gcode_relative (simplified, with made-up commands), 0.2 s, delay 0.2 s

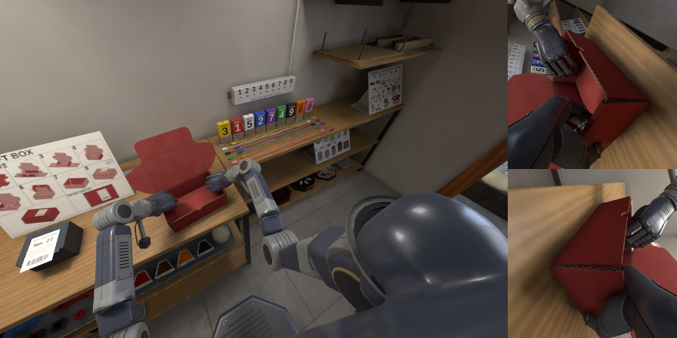R 623 -113 844, 66 5 -75, -8 100 -1, 6, tips 12 36 124, 20 56 124, 4 57 125, -12 58 121, -28 60 109. L 586 111 867, 50 17 -85, -20 98 8, 16, tips 15 -35 122, 22 -67 125, 5 -65 124, -12 -62 122, -28 -64 109. Base. Head -28 46. Camera 100 -38 1475, 62 -32 -72, -47 -88 0

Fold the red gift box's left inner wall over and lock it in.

T1 G91 G1 X0.3 Y0.2 Z-0.2 A0.0 B0.0 C0.0 S0.0
T2 G91 G1 X0.7 Y0.1 Z1.9 A-5.6 B-1.8 C0.1 S0.0
T2 M100 (thumb) 0.4 1.5 -0.5
T2 M100 (middle) -0.1 1.2 -0.1
T2 M100 (ring) -0.2 1.6 -0.7
